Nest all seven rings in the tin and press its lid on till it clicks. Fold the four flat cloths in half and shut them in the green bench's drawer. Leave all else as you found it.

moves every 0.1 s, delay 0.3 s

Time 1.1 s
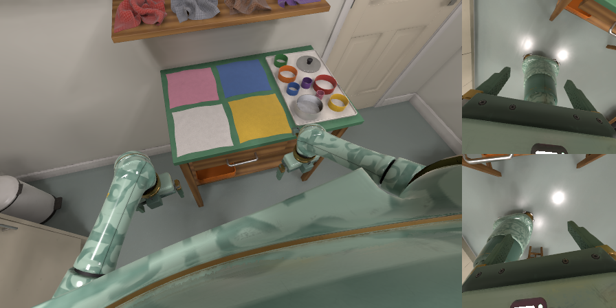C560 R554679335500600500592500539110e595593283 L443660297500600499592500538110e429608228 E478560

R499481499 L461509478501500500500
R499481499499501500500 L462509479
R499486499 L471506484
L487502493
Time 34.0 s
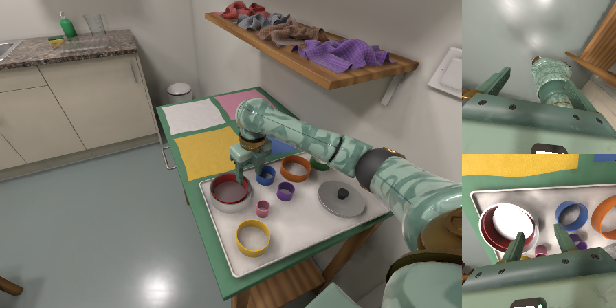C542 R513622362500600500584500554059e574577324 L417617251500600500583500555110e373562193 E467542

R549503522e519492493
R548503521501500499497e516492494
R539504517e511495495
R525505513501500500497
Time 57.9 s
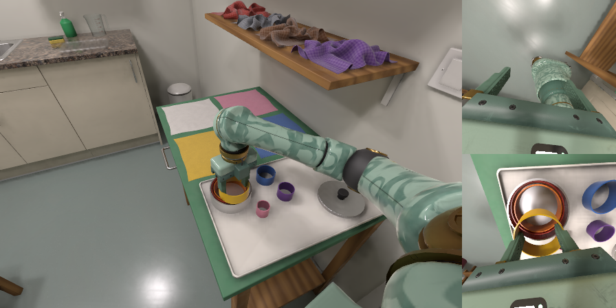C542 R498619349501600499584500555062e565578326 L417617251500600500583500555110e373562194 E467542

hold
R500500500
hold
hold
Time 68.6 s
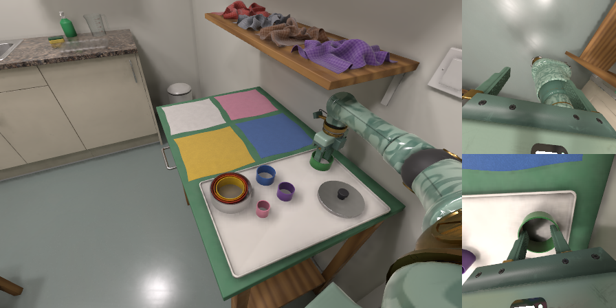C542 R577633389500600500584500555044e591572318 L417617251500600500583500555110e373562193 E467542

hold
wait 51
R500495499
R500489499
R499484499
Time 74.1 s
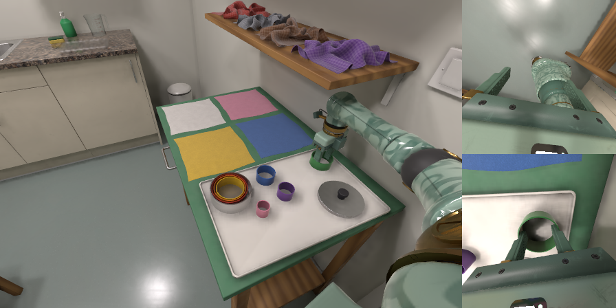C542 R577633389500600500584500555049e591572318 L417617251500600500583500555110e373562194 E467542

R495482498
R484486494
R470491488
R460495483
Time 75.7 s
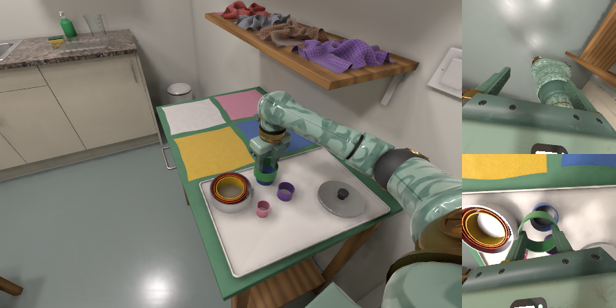C542 R521620365500600500584500555049e581575322 L417617251500600500583500555110e373562194 E467542

R461500482e471506505
R470503487
R482504492
R493503496
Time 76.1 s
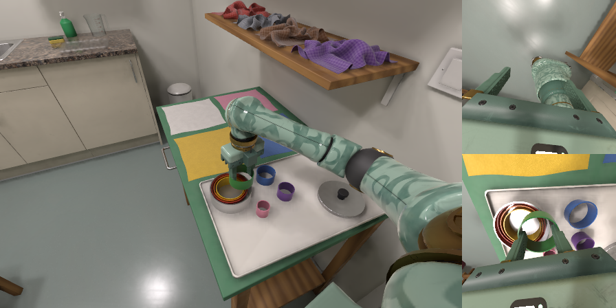C542 R502619357500600500584500555049e568578325 L417617251500600500583500555110e373562194 E467542

hold
hold
R500499500
hold
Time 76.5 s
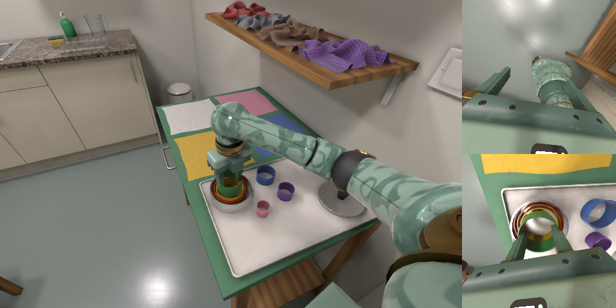C542 R495621354500600500584500555049e561580326 L417617251500600500583500555110e373562194 E467542

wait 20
R501504499
R501508499
R501511500
R501512500
R500512500
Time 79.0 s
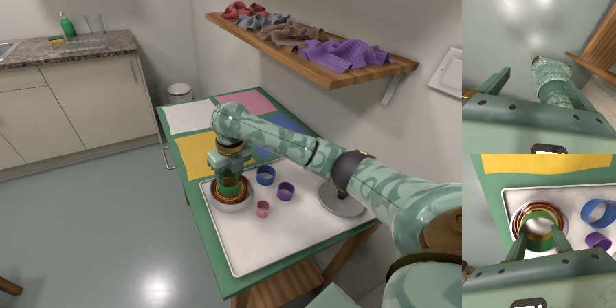C542 R495621354500600500584500555049e562580326 L417617251500600500583500555110e373562194 E467542

R500512499
R500510499
R500507500
R500506500
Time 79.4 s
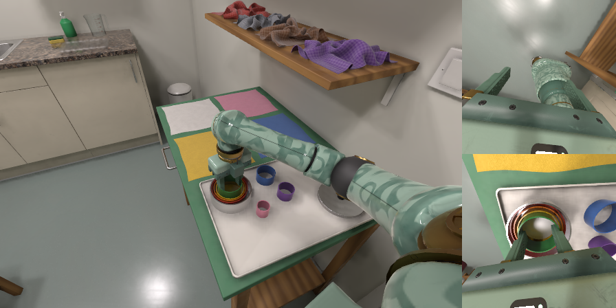C542 R496626354500600500584500555049e561583324 L417617251500600500583500555110e373562193 E467542

R501506500
R501504499
hold
hold
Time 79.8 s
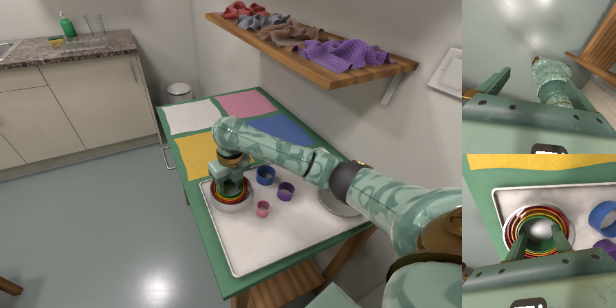C542 R496630354500600500584500555049e561585323 L417617251500600500583500555110e373562193 E467542

R500502500499500500497
hold
R500501500500500500497
R500499499
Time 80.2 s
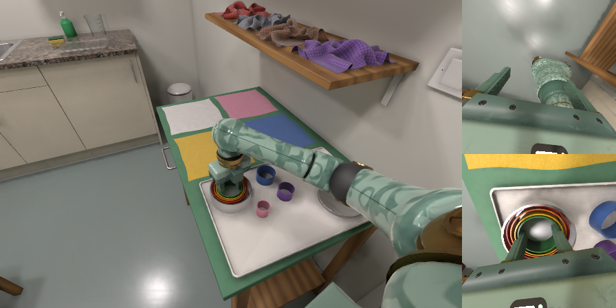C542 R496631354500600501584500555049e561585323 L417617251500600500583500555110e373562194 E467542

R500499499500500500497
hold
R500499500500500500497
R500494500
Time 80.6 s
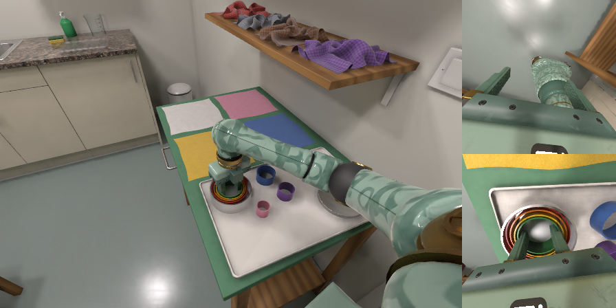C542 R496632354500600500584499555043e561585322 L417617251500600500583500555110e373562193 E467542

R500486500500500500497
R501479500
R503475500500500500497e503489507
R512480506e509491504
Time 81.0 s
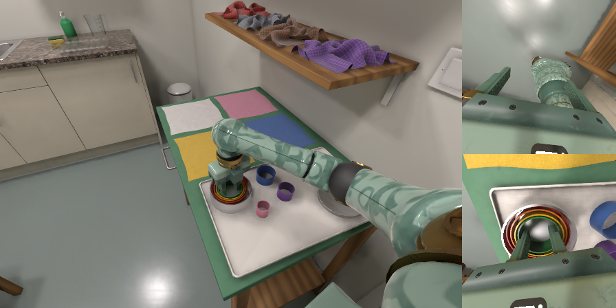C542 R496631354500600500584500555037e561585323 L417617251500600500583500555110e373562193 E467542

R526489515500500500497e518492501
R537497521e524494497
R541502523500500500497e525496495
R542504524e524496494
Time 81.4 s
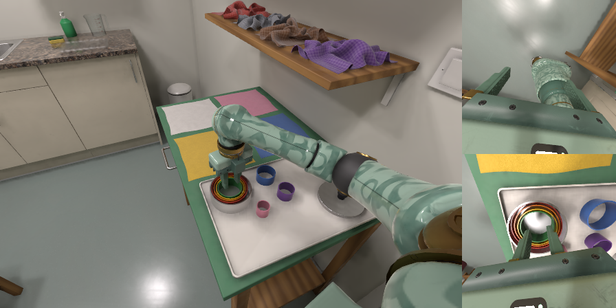C542 R498622355500600500584499555031e563580325 L417617251500600500583500555110e373562194 E467542

R543504525500500500497e521496494
R534504520
R522506512500500500497
R511510506
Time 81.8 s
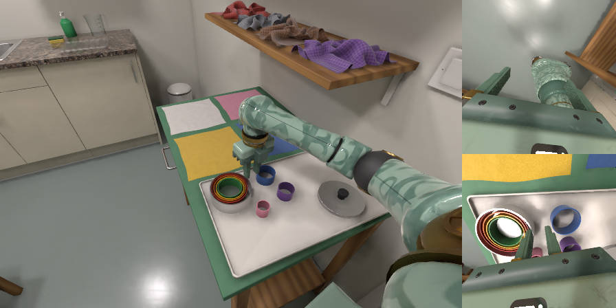C542 R514622365500600500584500555025e573578323 L417617251500600500583500555110e373562193 E467542

R503514502501500500497
R500517500
R500519499
R500514500
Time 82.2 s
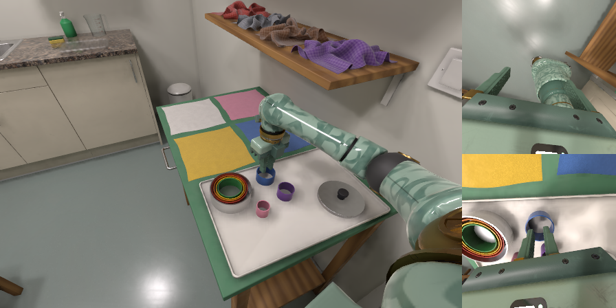C542 R525625371500600499584501555019e578578322 L417617251500600500583500555110e373562193 E467542

hold
hold
R500499499500500500497
hold
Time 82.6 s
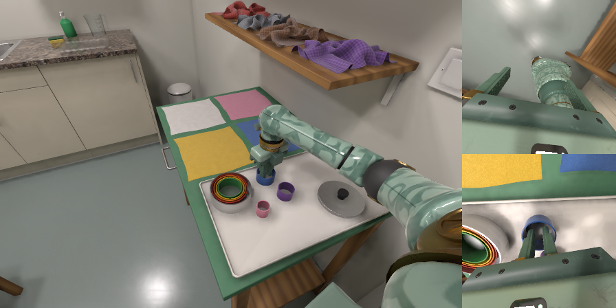C542 R525632371500600500584500555016e577581320 L417617251500600500583500555110e373562193 E467542

hold
hold
hold
R500499499500500500509
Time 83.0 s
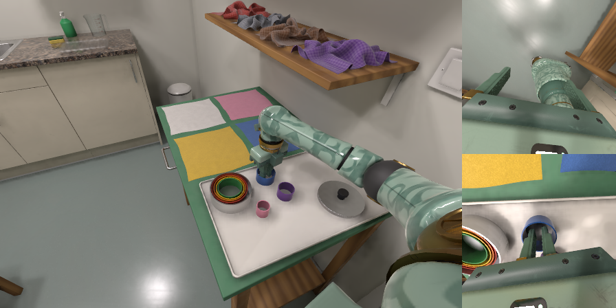C542 R525633371500600500584500555013e577581320 L417617251500600500583500555110e373562194 E467542

R500499498500500500519
hold
R501500499500500500511
hold
hold
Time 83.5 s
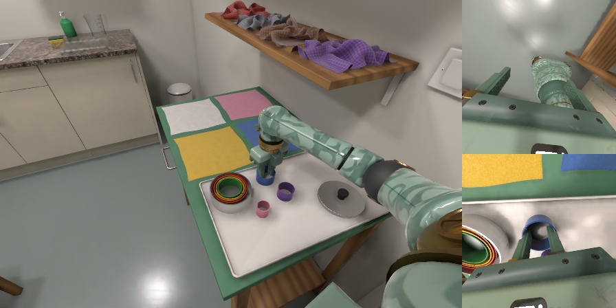C542 R525632371500600500584500555032e577581320 L417617251500600500583500555110e373562194 E467542

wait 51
R500499500
R500494500
R500487500
R500477500
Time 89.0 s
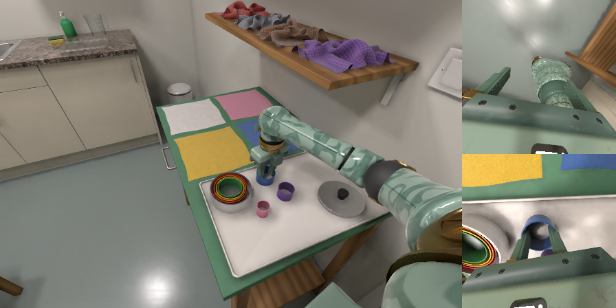C542 R525633371500600500584500555036e577581320 L417617251500600500583500555110e373562194 E467542

R498471498
R493475496
R488485493
R477493487e488503504
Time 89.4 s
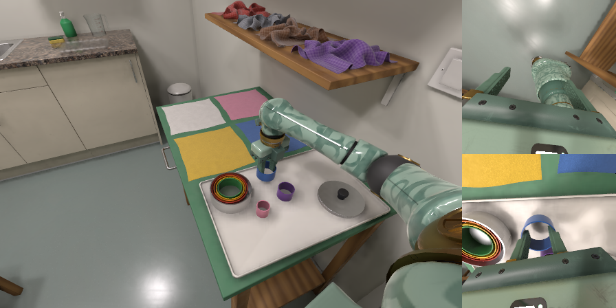C542 R525625371500600500584500555036e578579321 L417617251500600500583500555110e373562193 E467542

R467497481e482506504
R464500479e479506505
R463500479e478505505
R463500479499500500500e476505505
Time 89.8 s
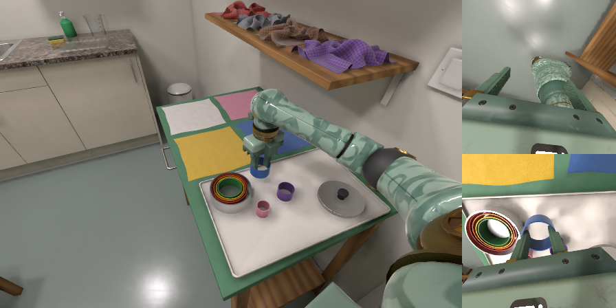C542 R517620367500600500584500555036e576576323 L417617251500600500583500555110e373562194 E467542

R465499480e476504504
R474502485
R484504491
R493503495
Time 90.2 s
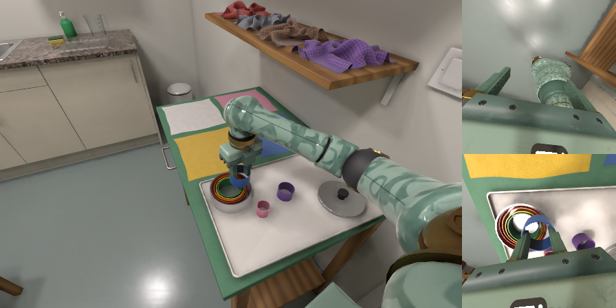C542 R501620358500600500584500555036e567578325 L417617251500600500583500555110e373562194 E467542

hold
hold
hold
hold
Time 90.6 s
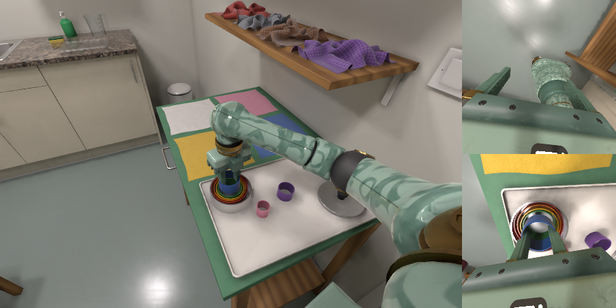C542 R495621354500600500584500555036e561580326 L417617251500600500583500555110e373562193 E467542

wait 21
R500503500
R501507500
R501510500
R500512499
R500512499
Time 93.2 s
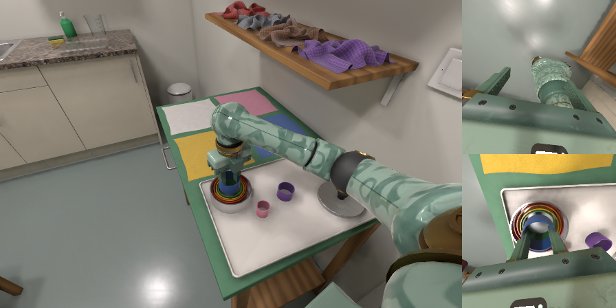C542 R495622354500600500584500555036e561580326 L417617251500600500583500555110e373562194 E467542

R500511500
R501509500
R500507500
R500506500
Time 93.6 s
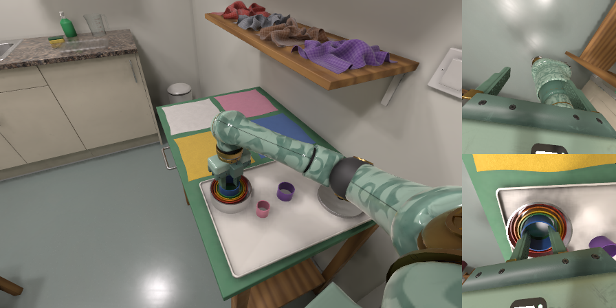C542 R496627354500600500584500555036e561583324 L417617251500600500583500555110e373562194 E467542

R500506500
R500504500
hold
hold
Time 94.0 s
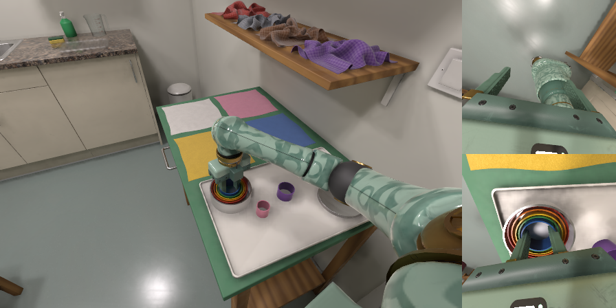C542 R495630354500600500584500555036e561585323 L417617251500600500583500555110e373562194 E467542

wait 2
R501499499500500500497
hold
R500500500500500500497
R500500500
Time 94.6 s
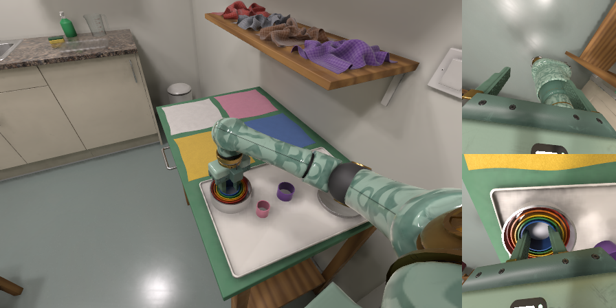C542 R495631354500600500584500555035e560585322 L417617251500600500583500555110e373562194 E467542

R500499500500500500497
hold
R500498500500500500497
R500492499
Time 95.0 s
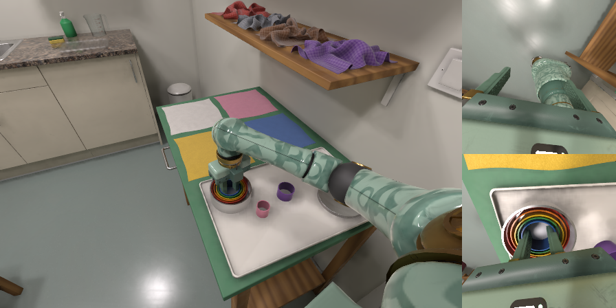C542 R496631354500600500584500555027e561585322 L417617251500600500583500555110e373562193 E467542

R501484499500500500497
R502477500e503491506
R507476500500500500497
R521485499
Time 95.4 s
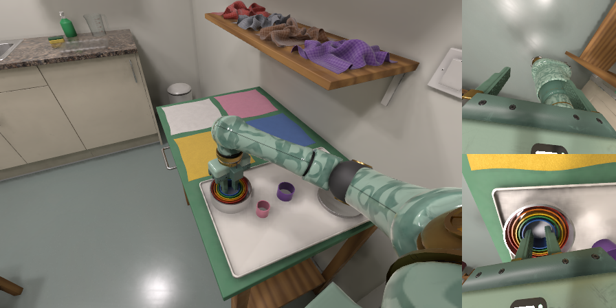C542 R495629354500600500584500555021e561584323 L417617251500600500583500555110e373562193 E467542

R536494499500500500497
R545499500
R547501499500500500497e540494487
R547502499
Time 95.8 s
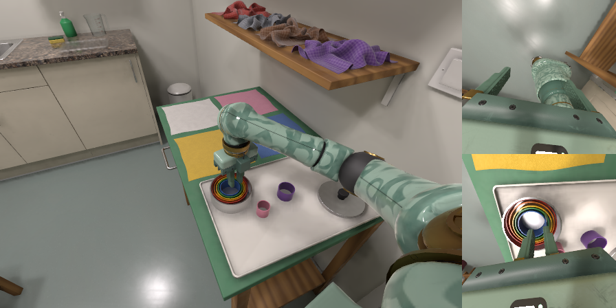C542 R502621354500600500584500555015e566580325 L417617251500600500583500555110e373562193 E467542

R547503499500500499497
R547503500
R543503500500500500497
R532504500
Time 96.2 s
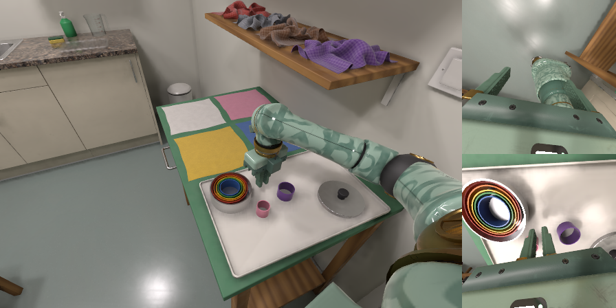C542 R522622354500600500584500555009e583577320 L417617251501600500583499555110e373562193 E467542

R518507500500500500497
R508512500e503505494
R502516500
R500518499
